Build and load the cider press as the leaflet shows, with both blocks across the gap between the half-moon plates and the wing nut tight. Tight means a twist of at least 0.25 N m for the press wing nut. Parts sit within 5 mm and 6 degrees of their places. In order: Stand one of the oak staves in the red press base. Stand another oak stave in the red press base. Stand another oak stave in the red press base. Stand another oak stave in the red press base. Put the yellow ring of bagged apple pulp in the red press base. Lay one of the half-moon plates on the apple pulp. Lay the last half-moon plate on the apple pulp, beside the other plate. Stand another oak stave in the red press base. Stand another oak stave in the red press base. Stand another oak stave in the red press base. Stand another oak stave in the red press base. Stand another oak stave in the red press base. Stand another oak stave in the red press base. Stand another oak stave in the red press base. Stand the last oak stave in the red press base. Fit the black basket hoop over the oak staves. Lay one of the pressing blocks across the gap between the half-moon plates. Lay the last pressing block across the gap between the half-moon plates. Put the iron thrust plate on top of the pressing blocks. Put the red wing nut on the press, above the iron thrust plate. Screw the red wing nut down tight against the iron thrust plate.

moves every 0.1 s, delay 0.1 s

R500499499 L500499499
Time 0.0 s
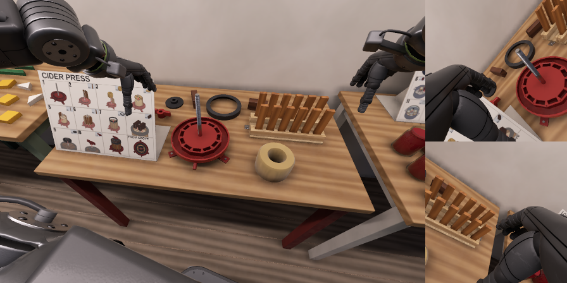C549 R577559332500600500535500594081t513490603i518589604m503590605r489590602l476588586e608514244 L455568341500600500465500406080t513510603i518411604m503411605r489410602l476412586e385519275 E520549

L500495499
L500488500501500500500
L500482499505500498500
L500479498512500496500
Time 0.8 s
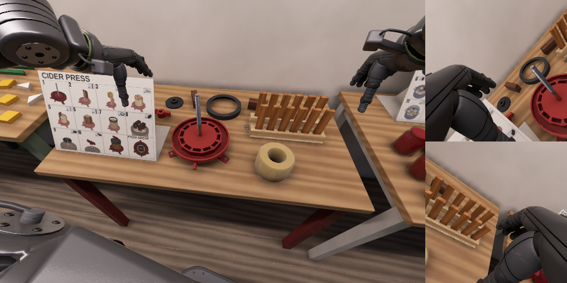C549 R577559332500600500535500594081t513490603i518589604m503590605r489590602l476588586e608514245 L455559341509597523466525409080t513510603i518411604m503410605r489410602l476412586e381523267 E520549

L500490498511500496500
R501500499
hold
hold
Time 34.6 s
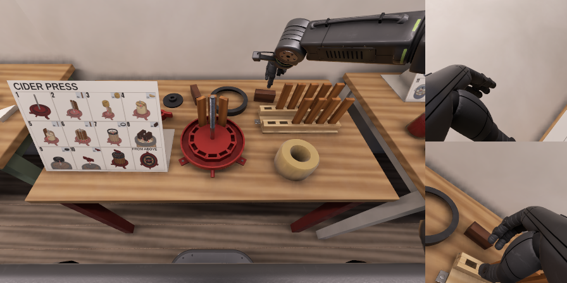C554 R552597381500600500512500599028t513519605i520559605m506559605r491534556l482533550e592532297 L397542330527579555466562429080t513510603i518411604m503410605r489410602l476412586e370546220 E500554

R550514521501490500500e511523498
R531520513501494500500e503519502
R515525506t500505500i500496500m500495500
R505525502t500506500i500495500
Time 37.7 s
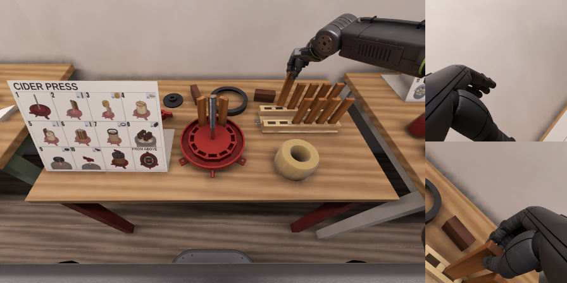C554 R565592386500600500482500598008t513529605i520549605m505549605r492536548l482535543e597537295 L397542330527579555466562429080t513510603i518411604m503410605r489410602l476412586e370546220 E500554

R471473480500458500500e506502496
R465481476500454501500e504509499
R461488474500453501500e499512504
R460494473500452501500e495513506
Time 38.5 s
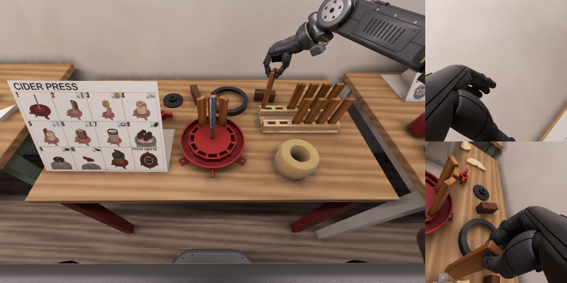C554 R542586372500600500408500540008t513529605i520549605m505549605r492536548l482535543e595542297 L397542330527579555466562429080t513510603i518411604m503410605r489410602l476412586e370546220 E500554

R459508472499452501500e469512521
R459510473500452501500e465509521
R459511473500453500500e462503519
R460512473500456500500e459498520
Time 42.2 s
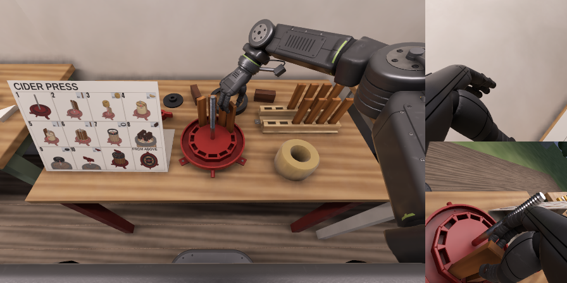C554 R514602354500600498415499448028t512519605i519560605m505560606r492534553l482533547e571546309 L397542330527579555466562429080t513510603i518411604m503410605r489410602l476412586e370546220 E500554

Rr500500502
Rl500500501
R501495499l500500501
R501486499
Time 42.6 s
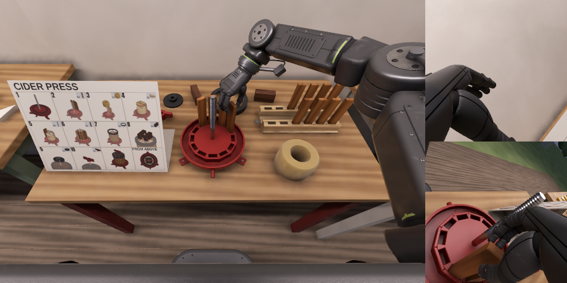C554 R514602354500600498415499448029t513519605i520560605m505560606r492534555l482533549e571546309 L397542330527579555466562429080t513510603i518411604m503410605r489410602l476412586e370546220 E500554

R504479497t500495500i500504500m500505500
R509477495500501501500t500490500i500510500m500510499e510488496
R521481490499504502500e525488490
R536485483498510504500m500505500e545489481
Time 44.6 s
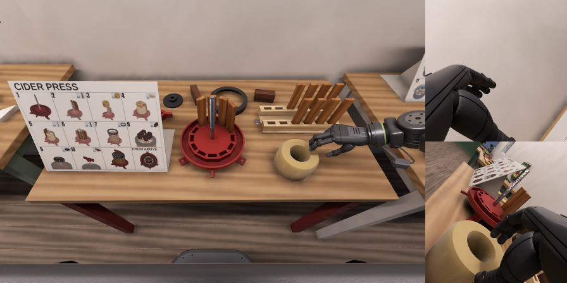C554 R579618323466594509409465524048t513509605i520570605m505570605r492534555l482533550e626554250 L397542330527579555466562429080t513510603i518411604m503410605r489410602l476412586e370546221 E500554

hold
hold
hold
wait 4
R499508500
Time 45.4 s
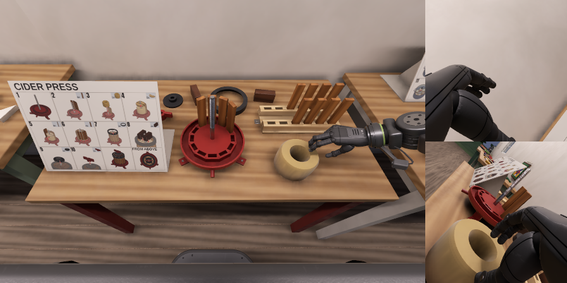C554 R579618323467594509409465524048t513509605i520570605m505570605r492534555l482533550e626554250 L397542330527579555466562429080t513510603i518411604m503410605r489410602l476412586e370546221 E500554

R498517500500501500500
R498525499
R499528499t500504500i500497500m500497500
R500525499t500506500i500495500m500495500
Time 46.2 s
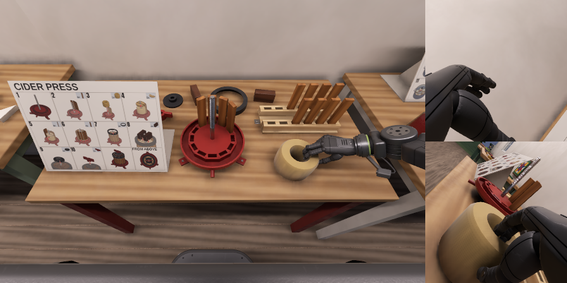C554 R579630323466594509410465525036t513515605i520564605m505564606r492534555l482533550e624557255 L397542330527579555466562429080t513510603i518411604m503410605r489410602l476412586e370546221 E500554

Rt501518496i499491499m500491497r500500498l500500499
Rt503531489i498485496m499485494l501500498
Rt503533488i498483496m499483494r500500498
Rt503533487i498481495m499481493r500500498l501500498
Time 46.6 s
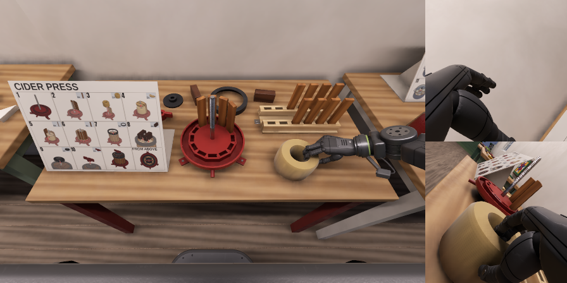C554 R579630323467594509409466525032t513519604i519563605m506563605r492534552l483533547e624557255 L397542330527579555466562429080t513510603i518411604m503410605r489410602l476412586e370546221 E500554

Rr500500498l500500498
R500500500500500500500i499481495r500500498l500500498
Rr500500498l500500498
hold
R500500499r500500498l500501498
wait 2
R500490499r499501498l500501499
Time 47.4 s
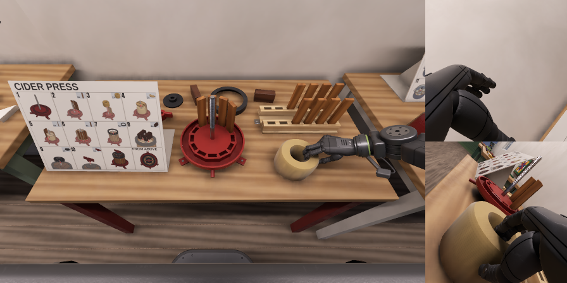C554 R579630323467594509409466525032t513519604i519563605m506563605r492534549l482534544e624557255 L397542330527579555466562429080t513510603i518411604m503410605r489410602l476412586e370546221 E500554

R499478500
R493462501500501501500
R484447502501503501500
R472432503501505501500
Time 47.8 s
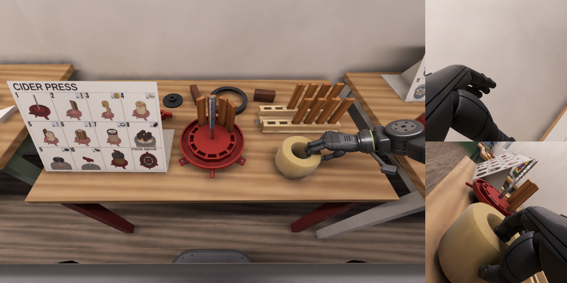C554 R576618323468594509410467527032t512517604i519562605m506562605r491535547l482535543e625555251 L397542330527579555466562429080t513510603i518411604m503410605r489410602l476412586e369546220 E500554

R462423505501508501500
R454420507500509501500
R448421508500510502500
R444425509500510502500e497486515 Le501500501
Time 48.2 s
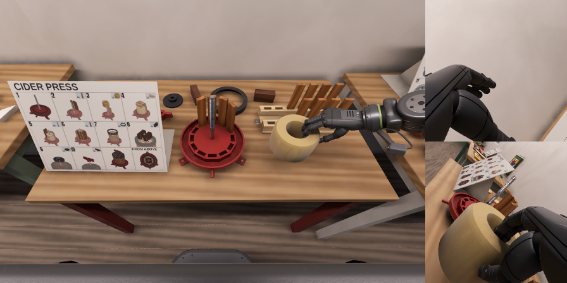C554 R564597326470595512412468534032t512517604i519562605m506562605r491535547l482535543e626552248 L397542330527579555466562429080t513510603i518411604m503410605r489410602l476412586e369546220 E500554

R440428509501510502500e493481525
R436432510501510502500e491476533
R432436511501511502500e485470542
R427443512501511503500e478465549
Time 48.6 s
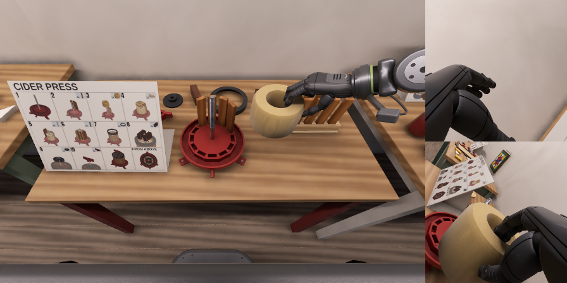C554 R543574330472595515416468544032t512517604i519562605m506562605r491535547l482535543e623544258 L397542330527579555466562429080t513510603i518411604m503410605r489410602l476412586e369546220 E500554

R423450512501511503500e469457553
R422463512501509503500e461456554
R427475511501508502500e458459549
R442490509e462472540
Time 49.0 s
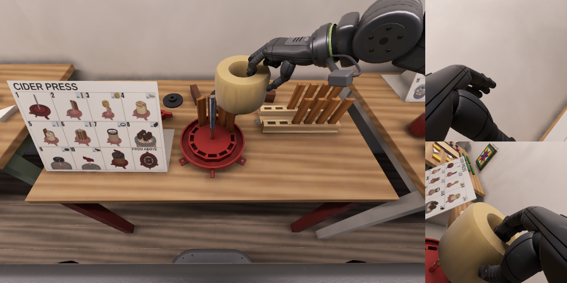C554 R519562335474595518422468553032t512517604i519562605m506562605r491535547l482535543e612530276 L397542330527579555466562429080t513510603i518411604m503410605r489410602l476412586e370546220 E500554

R459503506502504502500e472486529
R478520503e484501519
R492534501e493513513
R499538499e498518509
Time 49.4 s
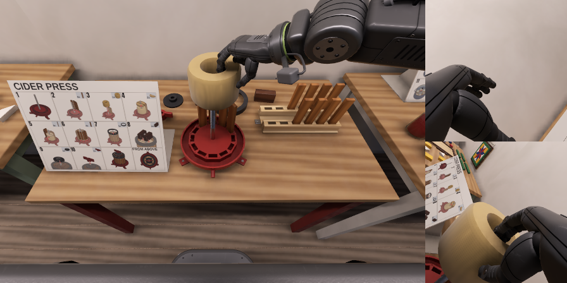C554 R508567337474594520424467556032t512517604i519562605m506562605r491535547l482535543e605527284 L397542330527579555466562429080t513510603i518411604m503410605r489410602l476412586e370546220 E500554

R502533499e501517506
R502521499e500512504
hold
hold
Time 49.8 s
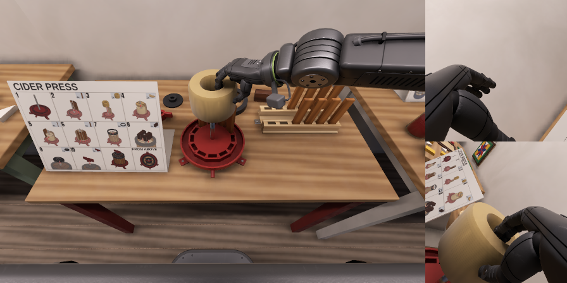C554 R508576337473594520424467556032t512517604i519562605m506562605r491535547l482535543e605532285 L397542330527579555466562429080t513510603i518411604m503410605r489410602l476412586e370546220 E500554

R501498498
hold
hold
R501507499501500503500
R501517499502500504500
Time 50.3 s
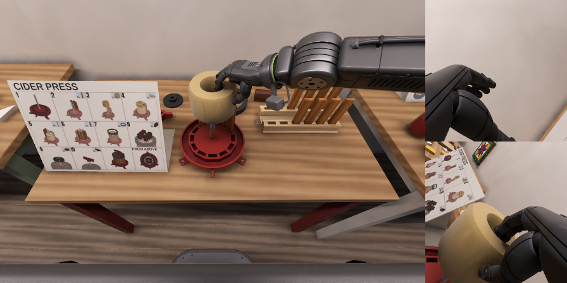C554 R508576337473594520424467556032t512517604i519562605m506562605r491535547l482535543e605532286 L397542330527579555466562429080t513510603i518411604m503410605r489410602l476412586e370546220 E500554

R501531499502500504500
R501540499
R501547499t505534487i499483495r500501499
R501549499
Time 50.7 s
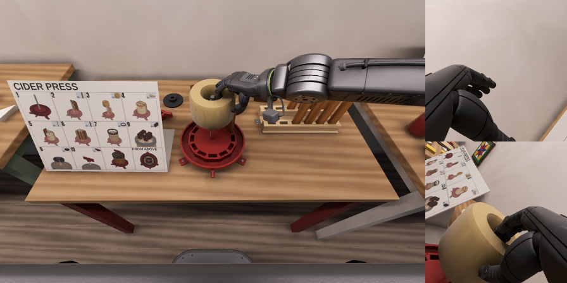C554 R507587338471593521425464555032t512517604i519562605m506562605r491535547l482535543e606542287 L397542330527579555466562429080t513510603i518411604m503410605r489410602l476412586e370546220 E500554

R501550500
R501548501
R501542500
R501536500t503527492i499487497m499487496
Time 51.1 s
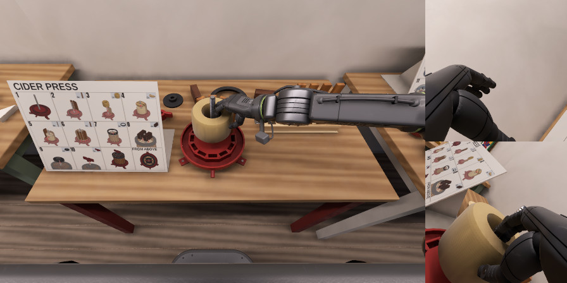C554 R507605338471593521425464555032t513517604i520562605m506562605r491536547l482535543e605555289 L397542330527579555466562429080t513510603i518411604m503410605r489410602l476412586e370546220 E500554

R501525499t501510498i500496499m499495499
R501516499t500499500i500501500m500501500
Rt500499500i500501500
R501501499500500500500t500499500i500502500m500502499
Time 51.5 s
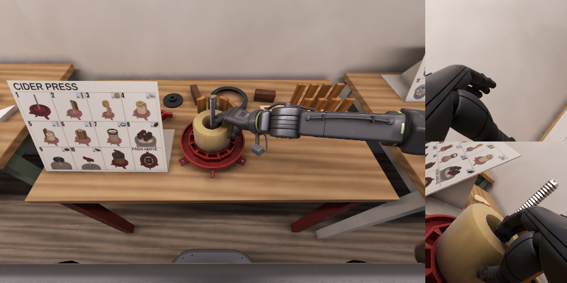C554 R507613338470593521425463555037t513514604i520563605m506563606r491536547l482535543e604561289 L397542330527579555466562429080t513510603i518411604m503410605r489410602l476412586e370546220 E500554

Ri500503500m500502500
Rt501499500i500503500m500503500
R501500499i500501500
Ri500499500m500503500
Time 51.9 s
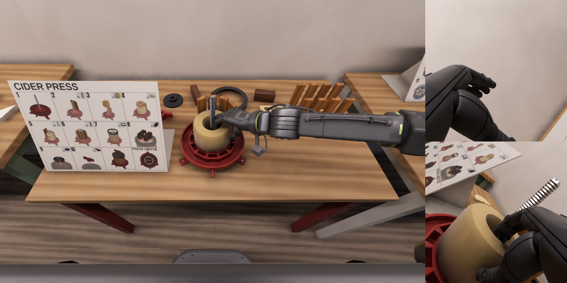C554 R507614339471593521425464555040t514513604i520566605m506566605r491536547l482535543e604560289 L397542330527579555466562429080t513510603i518411604m503410605r489410602l476412586e370546220 E500554

hold
R501498499m500503500
R501490499e499490502
R501479499e502481501
R502465500500499500500e503467501
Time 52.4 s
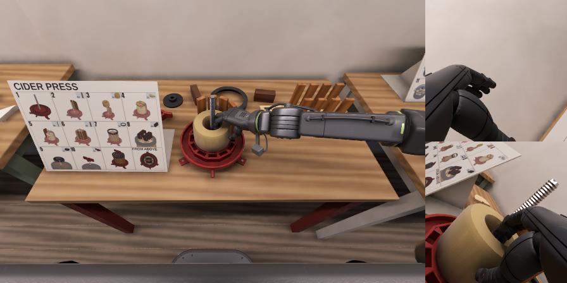C554 R507610339471593521425464555041t514513604i520565605m506567605r491536547l482535543e604558289 L397542330527579555466562429080t513510603i518411604m503410605r489410602l476412586e370546220 E500554

R504457501500497500500
R506459502500496499500
R508467503499495499500t500499500m501500500r500500501l500500501
R508474503499494498500t499499500m500497500r500499503l500500502
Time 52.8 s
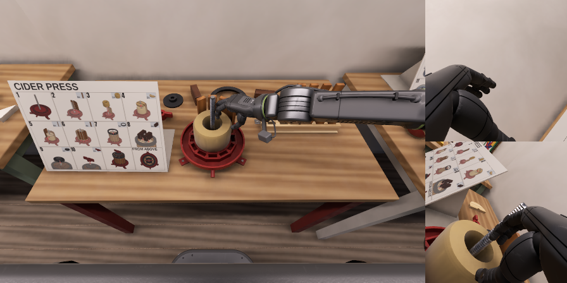C554 R509599339470593520423464553042t514512604i520565605m506568605r491536547l482535543e605545289 L397542330527579555466562429080t513510603i518411604m503410605r489410602l476412586e370546220 E500554

R508476504499494499500t499500500r500497504l500499503
R509477504499494498500t499501500r500499505l501498505e486446497
R508477506l500499503e488456496
R509475507500496498500t500501500r500500502l500500502e501487494
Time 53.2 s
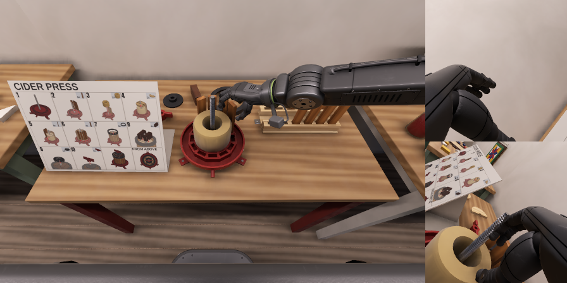C554 R512591341471594517419466547040t513513604i520565605m506565605r491534552l482533548e602529288 L397542330527579555466562429080t513510603i518411604m503410605r489410602l476412586e370546220 E500554

R514463513499492497500r500500502l500500501e514520493
R522446520498486496500l500500501
R527434529497481496500r500500502
R525430537498478496500l501500501
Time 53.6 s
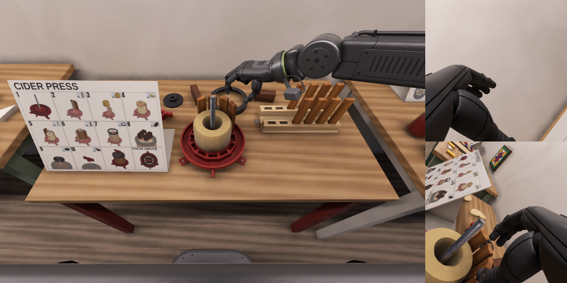C554 R517576348474596512412471538040t513513604i520565605m506565605r491534554l481533549e605534286 L397542330527579555466562429080t513510603i518411604m503410605r489410602l476412586e370546220 E500554

R517440543498479496500e468496528
R508454548499482496500
R497474550499484496500
R488492550500486496500
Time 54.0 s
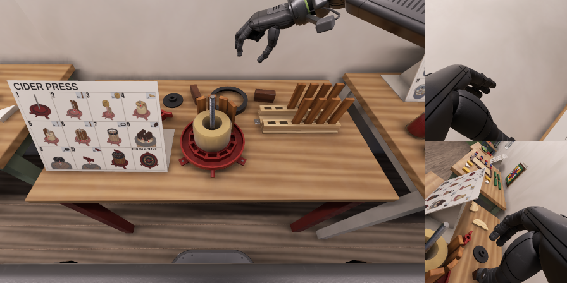C554 R521559365477597504404477516040t513513604i520565605m506565605r492534555l482533550e593533297 L397542330527579555466562429080t513510603i518411604m503410605r489410602l476412586e370546220 E500554

R484506542500490497500
R484512531501494498500
R489511517
R495507507501499499500
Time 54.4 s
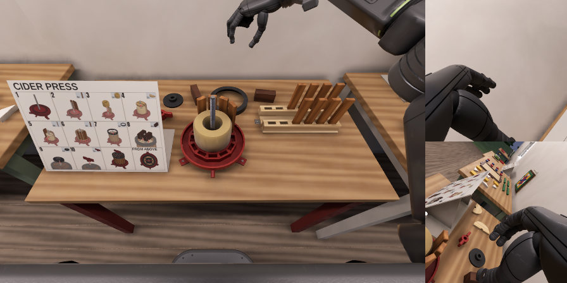C554 R517562374478598502403478509040t513513604i520565605m506565605r492534555l482533550e576536306 L397542330527579555466562429080t513510603i518411604m503410605r489410602l476412586e370546220 E500554

hold
hold
hold
hold
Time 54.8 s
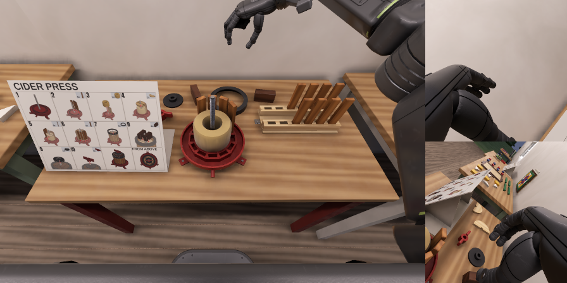C554 R516563375479598502403478508040t513513604i520565605m506565605r492534555l482533550e574536306 L397542330527579555466562429080t513510603i518411604m503410605r489410602l476412586e370546220 E500554

R500500499
hold
B504503505
B511511515
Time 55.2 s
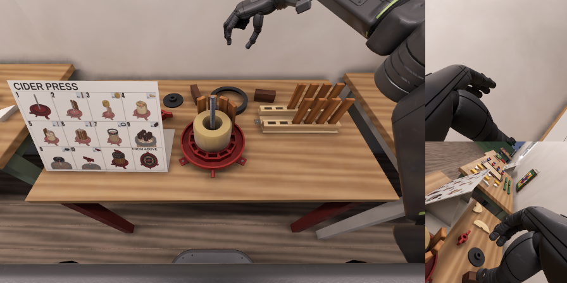C554 R516562375478598502403478508040t513513604i520565605m506565605r492534555l482533550e573536307 L397542330527579556466562429080t513510603i518411604m503410605r489410602l476412586e369546221 E500554

B520520527
B528529538
R495501502 B536536547
B541542555
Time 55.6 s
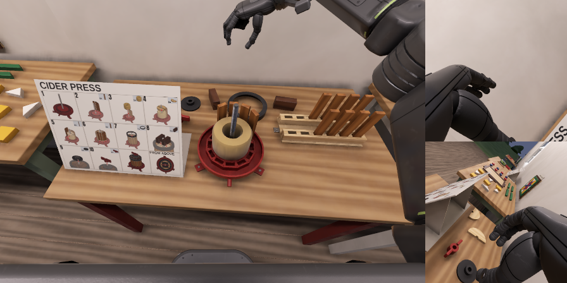C554 R516563376478598502403478508040t513513604i520565605m506565605r492534555l482533550e577537303 L397542330527579555466562429080t513510603i518411604m503410605r489410602l476412586e371546221 E500554

B544545560
B544547562
B544547561
B542544557
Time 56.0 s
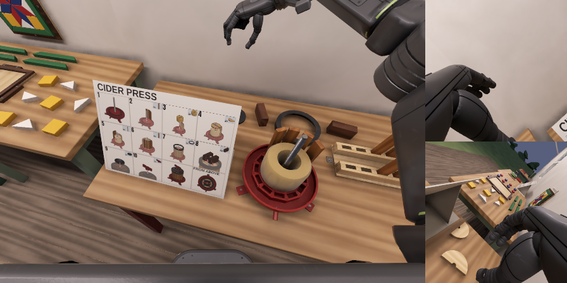C554 R516563375479598502403479509040t513513604i520565605m506565605r492534555l482533550e578536302 L397542330527579555466562429080t513510603i518411604m503410605r489410602l476412586e372546220 E500554

B538539551
B532533543
B524525533
B515515521
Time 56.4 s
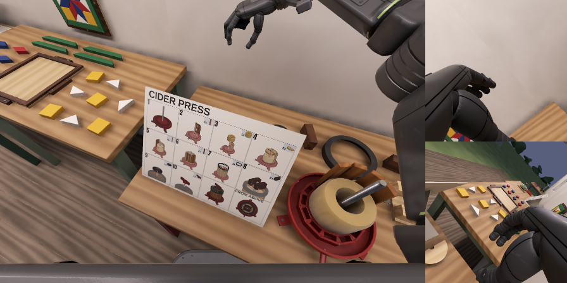C554 R517563375479598502403479509040t513513604i520565605m506565605r492534555l482533550e576536305 L398542329527579555466562429080t513510603i518411604m503410605r489410602l476412586e371546218 E500554

B507506509
hold
hold
hold
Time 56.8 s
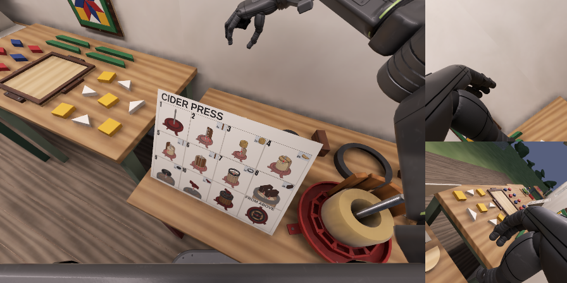C554 R517562375478598502403478508040t513513604i520565605m506565605r492534555l482533550e574536307 L398541330527579556466562429080t513510603i518411604m503410605r489410602l476412586e370546220 E500554

hold
hold
hold
hold
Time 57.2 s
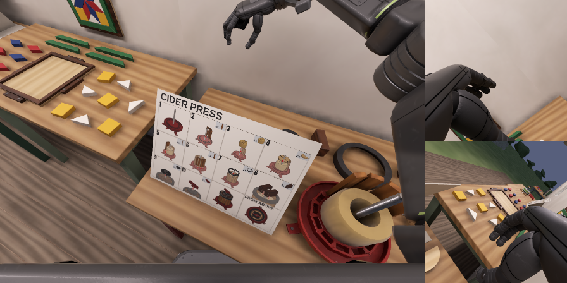C554 R516563375479598502403479508040t513513604i520565605m506565605r492534555l482533550e574536306 L397542330527579555466562429080t513510603i518411604m503410605r489410602l476412586e370546220 E500554

R502499498
Rt500498501i500504501m499496498
Rt500491501i498512501m499483489
Rt500483500i496517500m499476476
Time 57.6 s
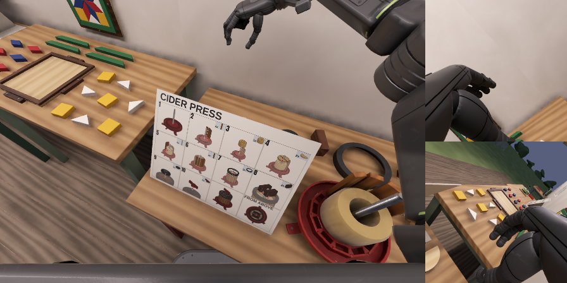C554 R516563375479598502403479508042t513510605i519570606m505558602r492534555l482533550e574536307 L397542330527579555466562429080t513510603i518411604m503410605r489410602l476412586e370546220 E500554

Rt500480498i495518498m500478465 L501499499
Ri495512497m501489471
Rm501498486
Rt500497499m500499495
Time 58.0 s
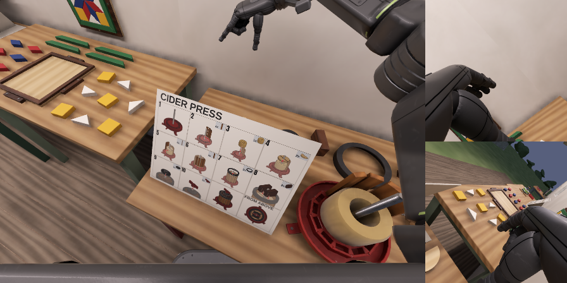C554 R516563375479598502403479508059t513491604i513587605m505537566r492534555l482533550e574536307 L397542330527579555466562429080t513510603i518411604m503410605r489410602l476412586e370546220 E500554

Rm500499497
hold
hold
hold
R501510497501500500500t500508501i499497500
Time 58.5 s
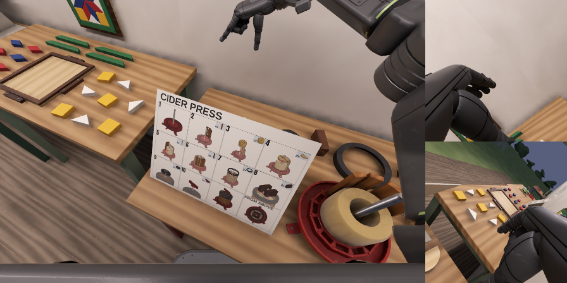C554 R516563375479598502403479508059t512489603i513586605m505536563r492534555l482533550e574536307 L397542330527579555466562429080t513510603i518411604m503410605r489410602l476412586e370546220 E500554

R502522496502501499500t500510501i499495500
R503540492505503497500t500509501i500497500
R504554488509504494500t500507500i500500499e532516489
R505568485512506492500i500502498e535518487
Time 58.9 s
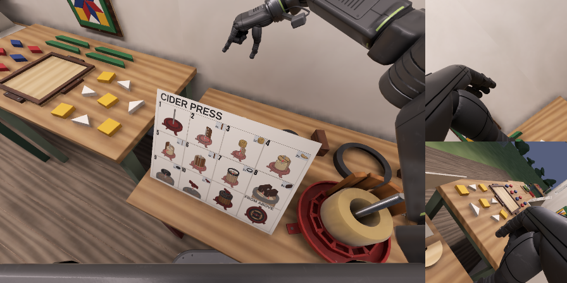C554 R517574374482598507402482510044t513500604i512577607m505536563r492534555l482533550e581541305 L397542330527579555466562429080t513510603i518411604m503410605r489410602l476412586e370546220 E500554

R506576483514507491500i500503498e533519486
R506580482515507491500t500505500i500503499e527517487
R505582481515507490500t501515500i501489501m500500498r500500498l500500499e519514490
R505582481515507490500t500499500i500496500m500501500r500500501l500499501e508508496
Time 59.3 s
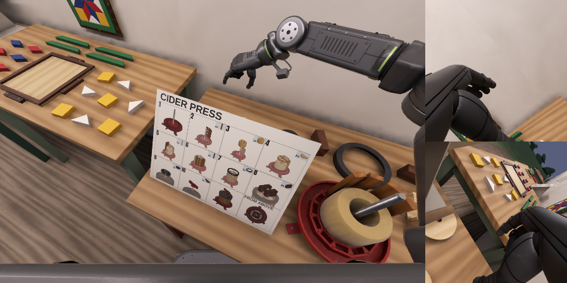C554 R519600369495597524402491516036t513508604i513578606m505536562r492534555l482533549e590546301 L397542330527579555466562429080t513510603i518411604m503410605r489410602l476412586e370546220 E500554

R505581482514507490500t500495500i500499499r500500501e497503502
R505576483513506491500i500503499m500500501r500500501l500500501e493510505
R504567485510504493500
R503552489507502496500
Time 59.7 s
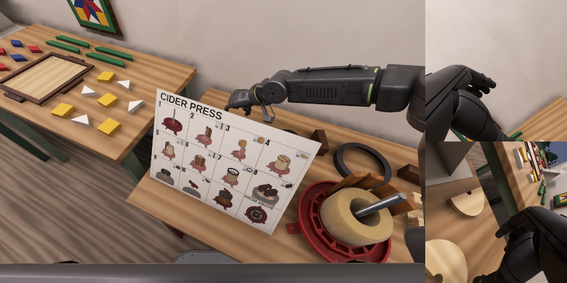C554 R521626365508592538403499523040t513503604i513576605m505537563r492534556l482533550e589549301 L397542330527579555466562429080t513510603i518411604m503410605r489410602l476412586e370546220 E500554

R501537493
R501521497
R501509498501500499500
hold
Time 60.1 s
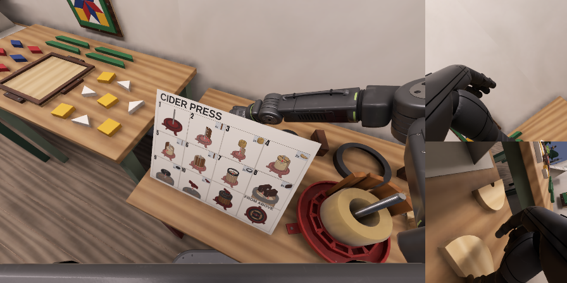C554 R521635363509591541403500523040t513503604i513576605m505536563r492534556l482533550e588556301 L397542330527579555466562429080t513510603i518411604m503410605r489410602l476412586e370546220 E500554

R501500499
hold
hold
R500509499
R500519499t500504500i500498500
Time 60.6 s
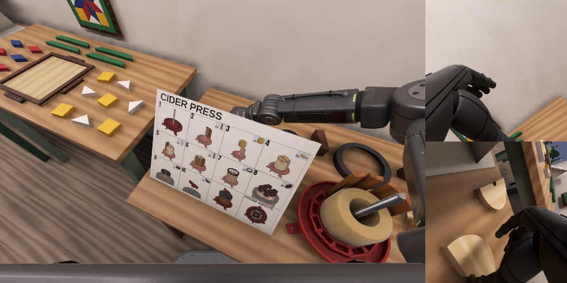C554 R521636363510591541403500523040t513503604i513576605m505536563r492534556l482533550e588556302 L397542330527579555466562429080t513510603i518411604m503410605r489410602l476412586e370546220 E500554

R500524499t500506500i500495500
R501521499t500506500
R501513499t500504500i500495500
Rt500502500i500497500
